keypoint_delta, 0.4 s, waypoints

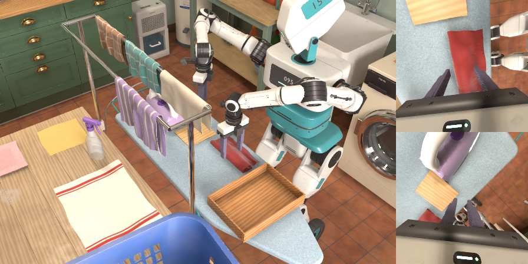R 15 1114 1503, 0 100 0, 34 0 94, 31. L 134 1193 1250, 0 100 0, 81 0 58, 75. Base. Camera 2102, 0 66 76, 100 1 0

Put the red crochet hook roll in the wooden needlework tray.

L500513500500500500500500500 B500500500
